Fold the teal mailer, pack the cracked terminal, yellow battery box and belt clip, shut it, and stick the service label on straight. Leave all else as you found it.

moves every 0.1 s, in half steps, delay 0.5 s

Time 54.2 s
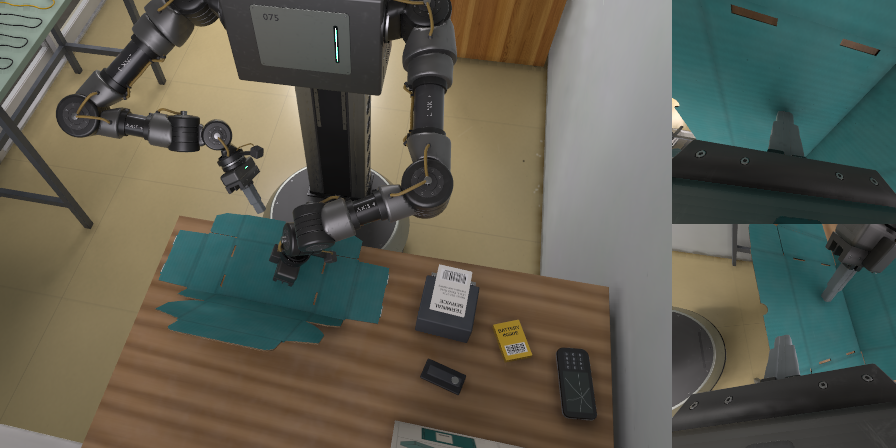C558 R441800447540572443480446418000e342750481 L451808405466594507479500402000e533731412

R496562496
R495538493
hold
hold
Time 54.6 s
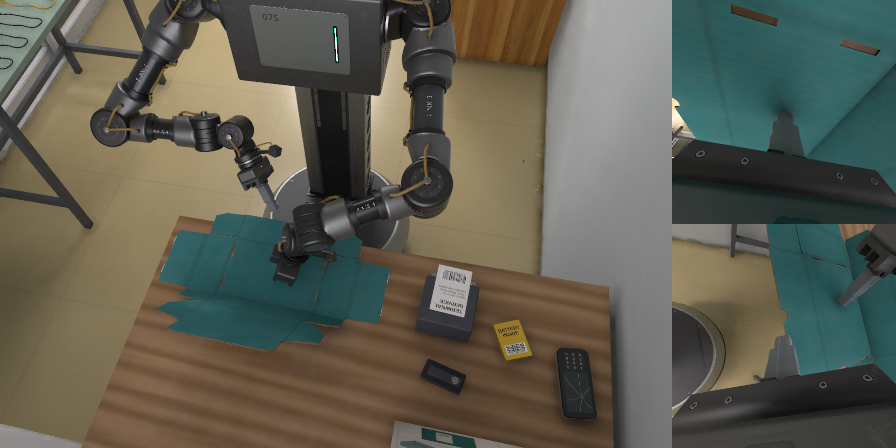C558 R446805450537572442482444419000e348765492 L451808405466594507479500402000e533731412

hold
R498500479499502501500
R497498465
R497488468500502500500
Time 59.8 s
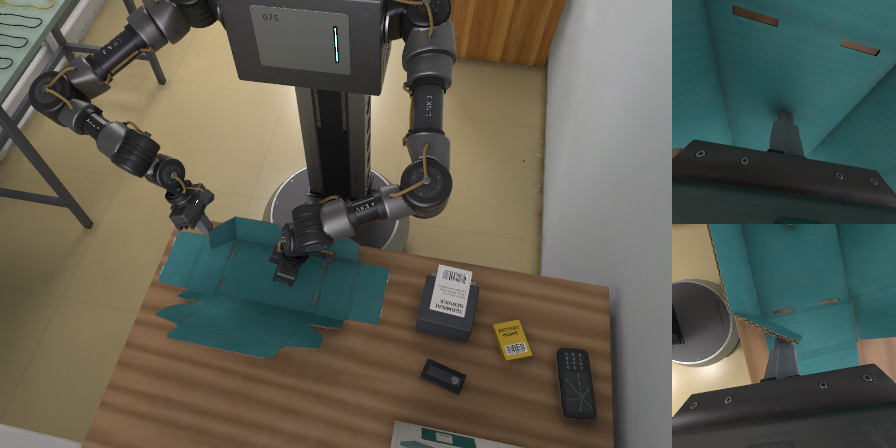C558 R410799427534591477478484404000e334726476 L451808404466594507479500402000e532731412

R573520523521500495500
R561526537521500495500
R538520529514500496500
R515506511
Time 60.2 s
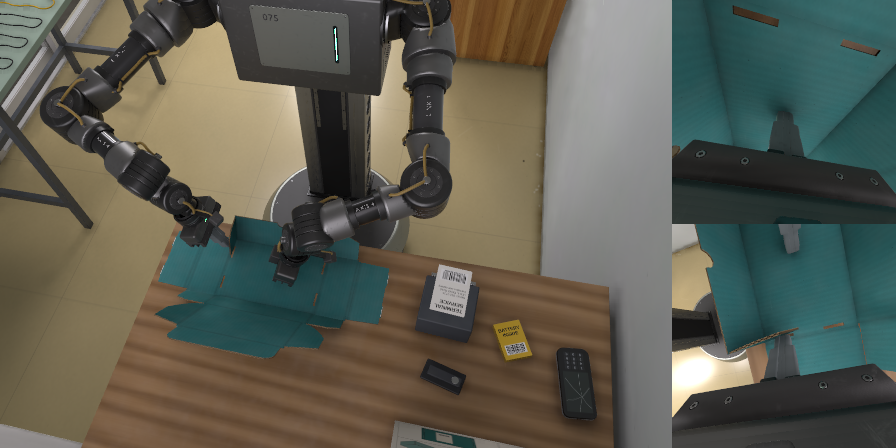C558 R421797421538593498478507403000e346724461 L451808404466594507479500402000e532731412

R484484488494500500500
R462466474487500502500
R443458473483500504500e456456519
R437458483483500504500e448456528
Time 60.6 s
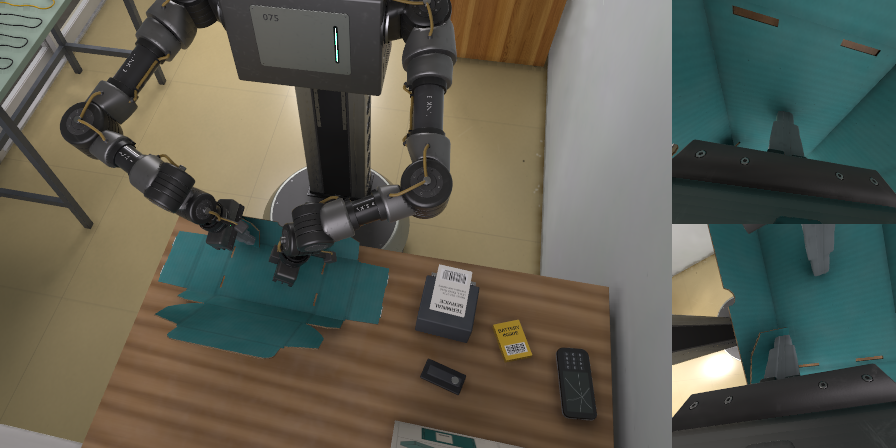C558 R434801426541591511478521405000e357728453 L451808404466594507479500402000e532731412

R436458502486500504500e445468537
R440458510486500501500e444476544
R436468491485494489500e439486555
R432484462485488475500e444500560
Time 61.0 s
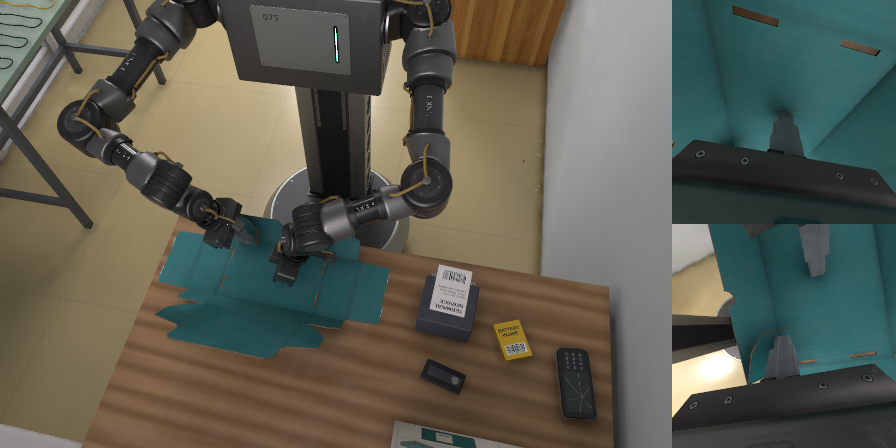C558 R431797423540591507478517404000e356727454 L451808404466594507479500402000e532731412

R425500437487484469500e460506547
R420512428489482474500
R421524420492484479500
R427534420496484486500
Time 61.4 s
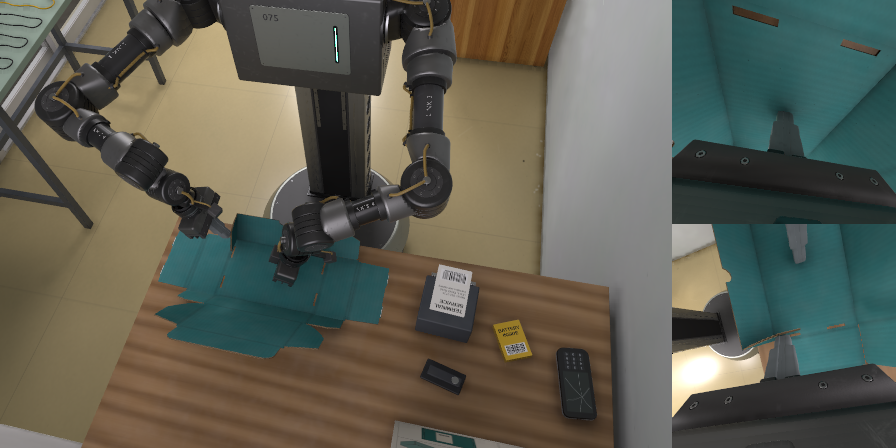C558 R418789423539592497478506403000e345720460 L451808404466594507479500402000e532731412

R431542421498486490500
R434544424500488492500e578484420
R443544429501490493500e599482411
R453538430500490494500e623498412
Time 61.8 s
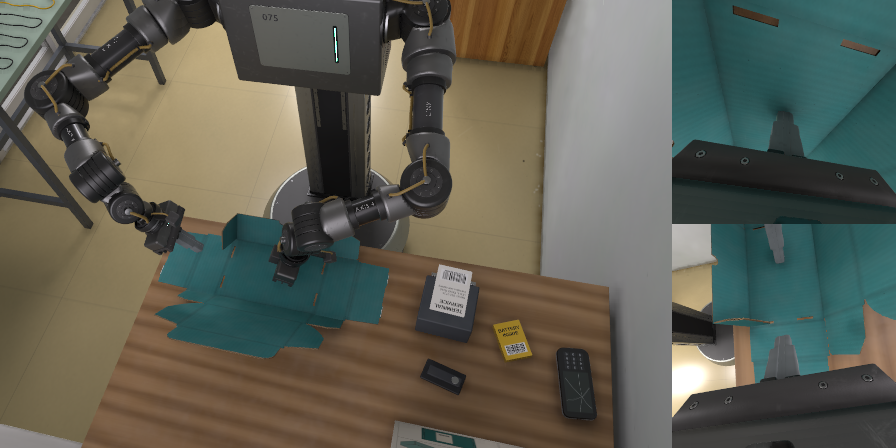C558 R403789412555583495490501401000e337719469 L451808404466594507479500402000e532731412

R475534435497492497500e625528427
R516532444497492500500e609542451
R552532466e571536475
R564528498501502501500
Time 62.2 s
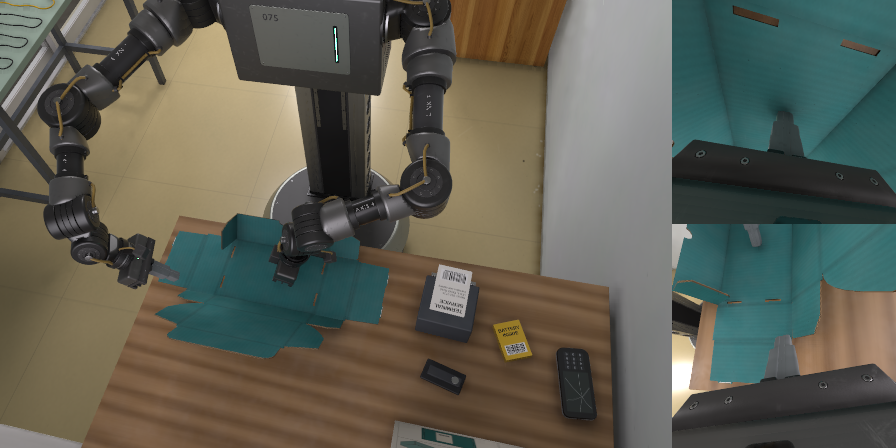C558 R390797397563578500499501400000e347719458 L451808404466594507479500402000e532731412

R552520526503508500500
R532502545501516499500e388496558
R518488551500522500500
R519472544499530501500
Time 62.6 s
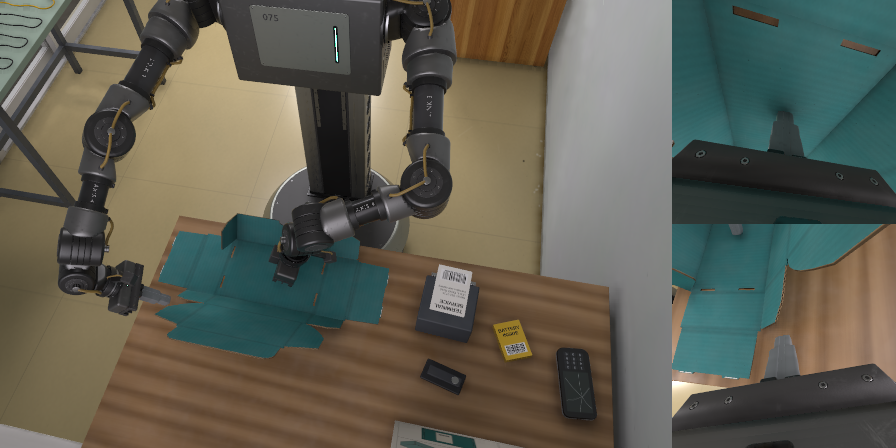C558 R388803386564576503505500400000e370722444 L451808404466594507479500402000e532731412

R520466537499538501500
R528464531500542500500 L500512503
R534466528499542499500
R545470522500540497500
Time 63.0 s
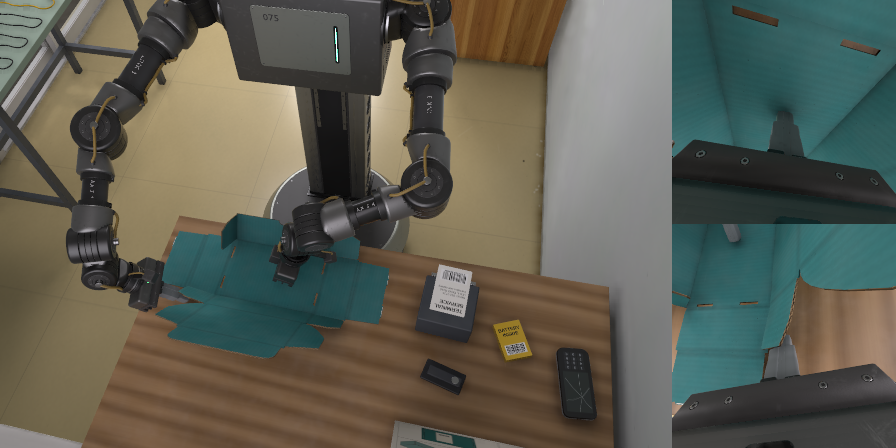C558 R396806391565576499498501400000e364724448 L451808404466594507479500402000e532731412

R553476516501540499500
R567484504501534499500
R575492492500524500500
R575506476499520499500
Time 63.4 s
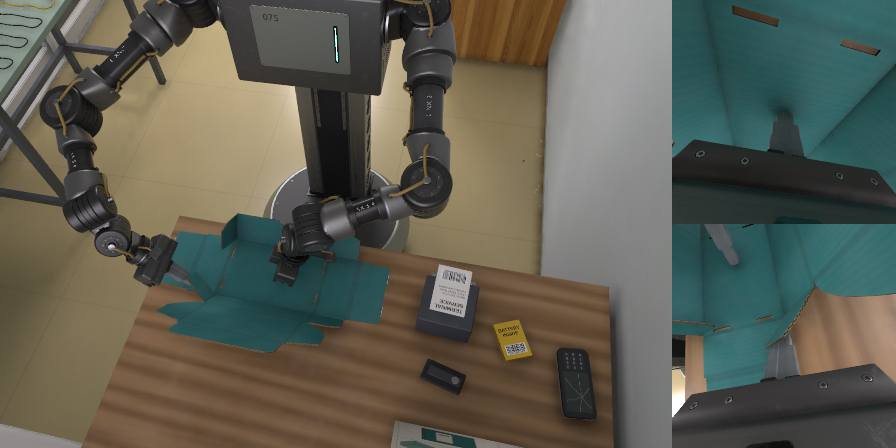C558 R401799398561577482473500404000e342728466 L451808404466594507479500402000e532731412

R572518465501520499500
R559532453501520499500
R544538445500518500500
R522532461500514500500
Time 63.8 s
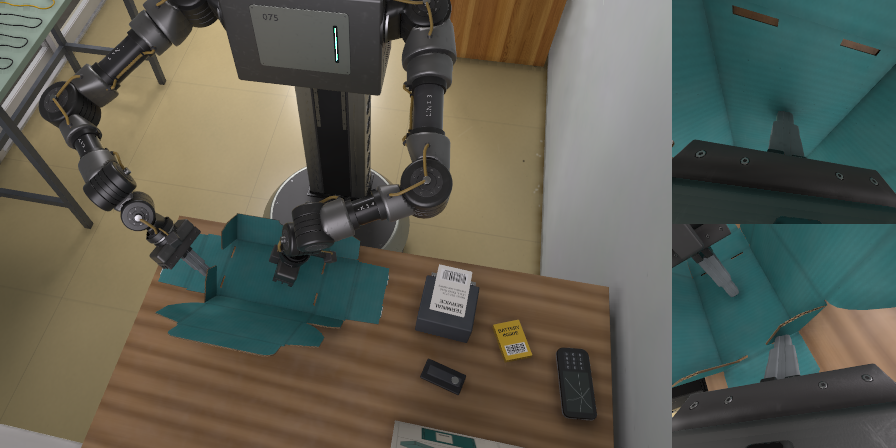C558 R412795401555577467449500414000e338732473 L451808404466594507479500402000e532731412

R506512484500506500500
R484478512500494500500e479476505
R463450529500486500500
R442436528500482500500
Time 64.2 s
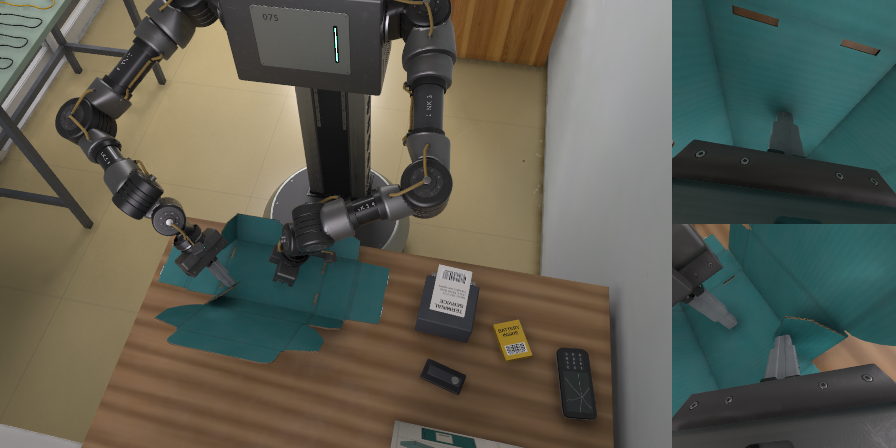C558 R425799393551577460438500421000e346737466 L451808404466594507479500402000e532731412

R433438523500480500540
R443450530505480507540
R461462546508480515540
R483472560512480522540
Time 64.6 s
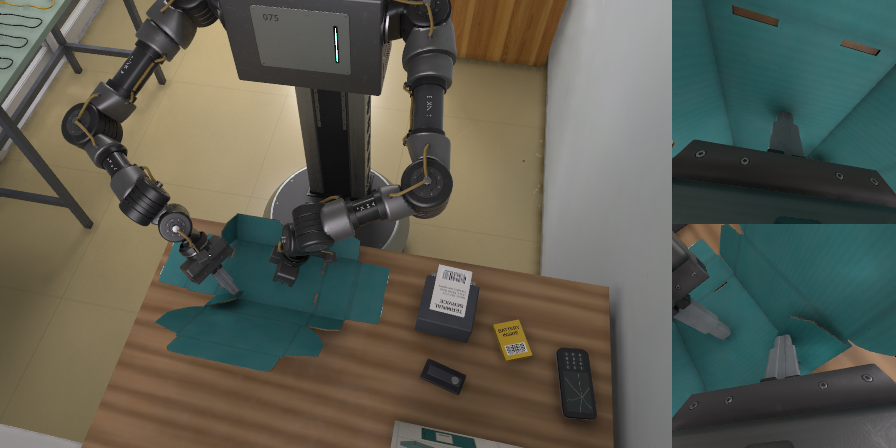C558 R425799391550577460437500422000e350739464 L451808404466594507479500402000e532731412

R498478568514480526540
R503486556516480530540
R505494539516482533540
R507498522516482533540e548448441
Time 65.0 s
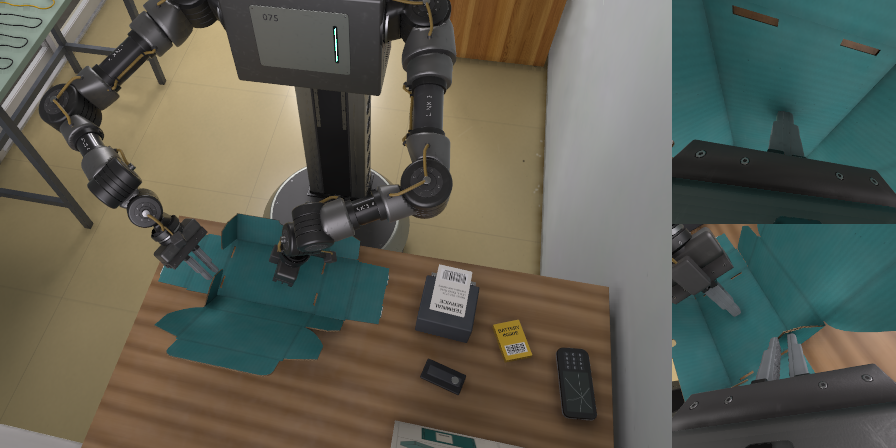C558 R414788398553578467447500415019e340729468 L451808404466594507479500402000e532731412

R508500512513482533500e558438436
R507502507512484535500e563434439
R506502505512484535500e571434440
R504502504513484533500e575436444
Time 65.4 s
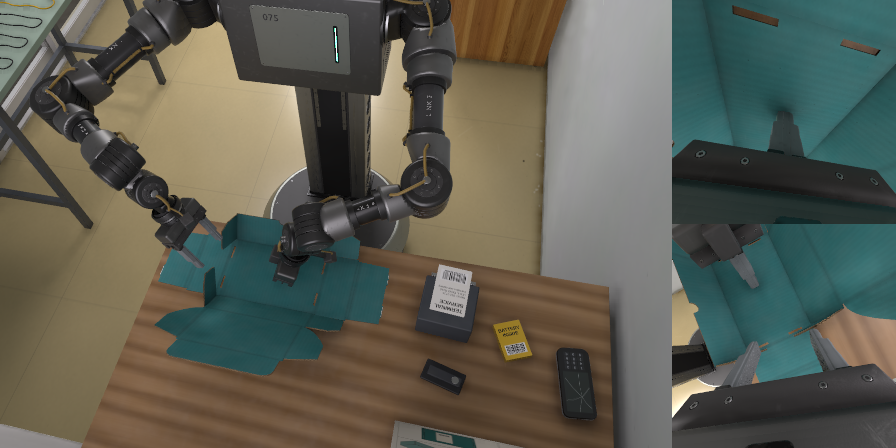C558 R413784409541589480459499409077e340721466 L451808404466594507479500402000e532731412

R503502503512484532500e580440451
R501500501508490524500
hold
hold
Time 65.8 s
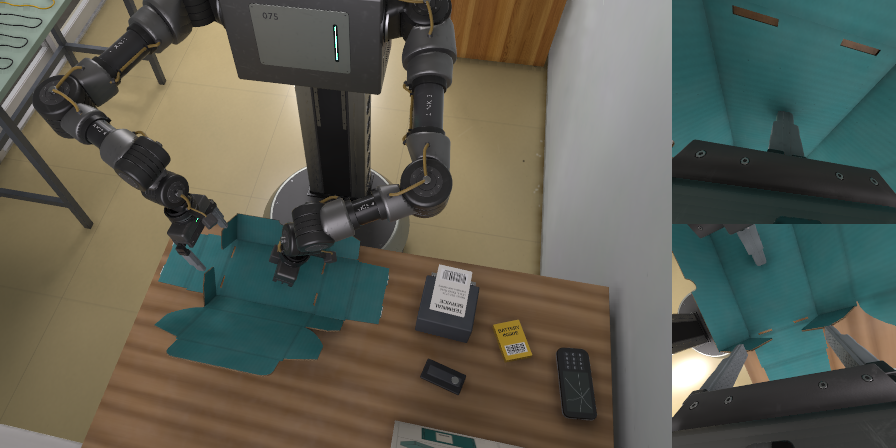C558 R415784412519598493471499404109e354707451 L451808404466594507479500402000e532730412

hold
R501500499
R499502489
R493504469503498500500e511484494
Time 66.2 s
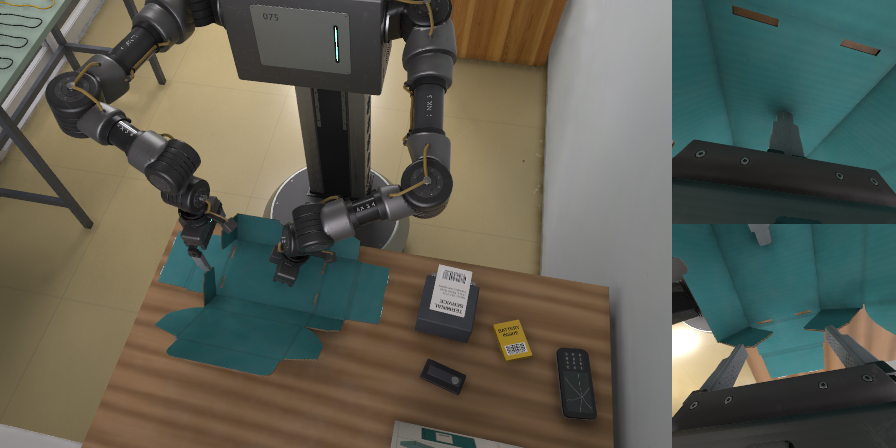C558 R416784413504600499478500403109e364699445 L451808404466594507479500402000e532730412

R488506462508498497500e522472490
R492508474514500496500e533474487
R500508494517500496500e526486489
R504508514e506496497
